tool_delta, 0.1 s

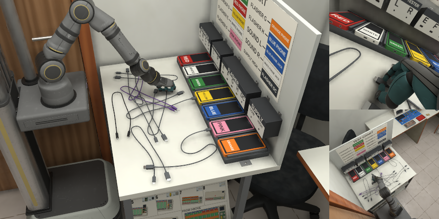R -4 963 1254, 2 95 31, 100 0 -6, 1, tips 15 29 90, 15 48 91, 5 37 57. Base. Camera 1760, -1 65 76, 100 1 0

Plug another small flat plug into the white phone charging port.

R503500493500500500499t502515492i503487492m500500499 B500500500
